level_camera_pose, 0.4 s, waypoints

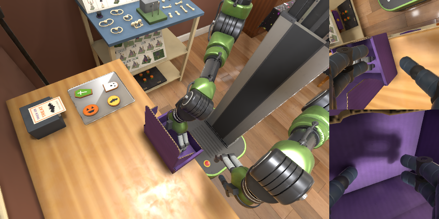R 107 669 234, 1 89 -45, 59 -37 -72, 55, tips 0 -44 147, 12 29 147, -12 29 146. L 237 545 119, -9 85 52, 14 53 -84, 40, tips 0 29 146, 12 -28 147, -12 -28 147. Base. Camera 1486, 9 86 51, 99 -11 0
R527667309501589455559463428055t500500500i500500500m500500500 L559636280491585552514553416040t500500500i500500500m500500500 B500500500

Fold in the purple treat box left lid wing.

R514670301498591460569472433058t500498500 L559636280492584553513554417039
